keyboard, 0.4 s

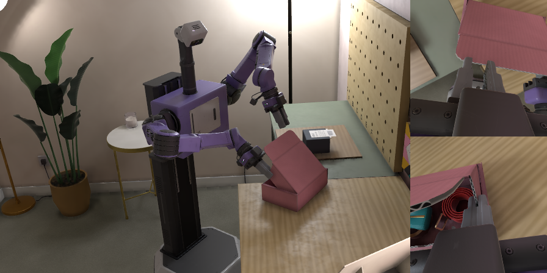R 176 939 1627, 64 55 -54, -65 1 -76, 2. L 257 801 1792, 34 90 -28, -63 0 -77, 20. Base. Camera 1063, -4 42 91, 100 8 0

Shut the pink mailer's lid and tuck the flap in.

R> x2 L> a2 f21 s17
